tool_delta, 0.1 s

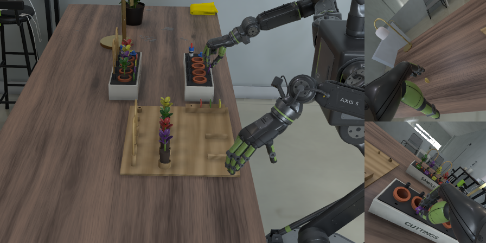R 138 896 2085, -28 96 -2, -96 -28 2, 0, tips 15 38 124, 24 52 126, 6 53 125, -10 43 56, -22 42 51. L 193 749 1144, -1 100 0, 96 1 28, 96, tips 15 12 123, 21 -106 124, 4 -106 125, -13 -107 122, -28 -104 102. Base. Camera 1008, 1 49 87, 100 -3 0

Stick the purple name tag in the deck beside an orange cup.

R500499502500500500500t502512496i499494498m500494497r500500500l501499501 L500500500500500500500 B500500500
